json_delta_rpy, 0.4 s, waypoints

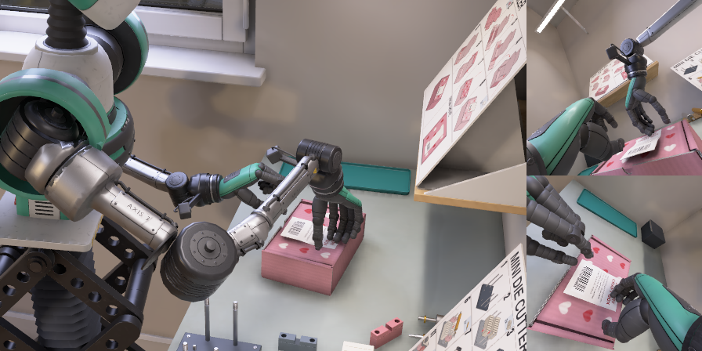R 487 24 886, -8 -18 -98, 53 82 -20, 42, tips 15 19 124, 21 76 126, 4 75 125, -12 76 121, -28 77 109. L 408 105 919, 87 -15 -46, -47 -3 -88, 11, tips 15 -29 125, 15 -65 125, 6 -43 74, -10 -40 66, -21 -39 60. Base. Camera 369 -1211 1704, 0 88 -48, 100 2 2

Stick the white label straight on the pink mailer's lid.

{"right": {"position": {"x": 0.3, "y": 0.1, "z": -3.9}, "rotation": {"roll": -0.3, "pitch": 0.2, "yaw": -0.7}, "grip": 0.49, "thumb": {"thumb_x": 0.1, "thumb_y": -0.1, "thumb_z": 0.0}, "index": {"index_x": 1.3, "index_y": 8.8, "index_z": 0.3}, "ring": {"ring_x": 0.0, "ring_y": -0.2, "ring_z": 0.0}, "little": {"little_x": 0.0, "little_y": 0.1, "little_z": 0.0}}, "left": {"position": {"x": 38.1, "y": 55.5, "z": -6.6}, "rotation": {"roll": 0.0, "pitch": 0.0, "yaw": 0.1}, "thumb": {"thumb_x": 0.7, "thumb_y": 0.3, "thumb_z": 0.1}, "index": {"index_x": 0.0, "index_y": 0.8, "index_z": 0.0}, "middle": {"middle_x": -0.1, "middle_y": -0.3, "middle_z": -0.3}, "little": {"little_x": 0.3, "little_y": 0.0, "little_z": 0.2}}}
